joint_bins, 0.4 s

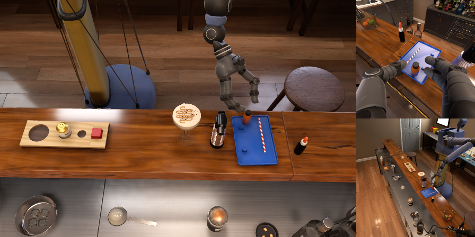R joints 111 11 114 112 22 -34 -47, 545 -967 374, 33 -74 -58, -91 -41 0, 44, tips 0 -34 177, 15 32 178, -15 33 178. Torso joints 896. Base. Camera 204 -1598 1308, 9 54 -84, 99 -15 0

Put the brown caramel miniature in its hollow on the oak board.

119 135 138 119 117 124 137 74 128 128 128 128 128 128 128 128 128 127 128 128 128
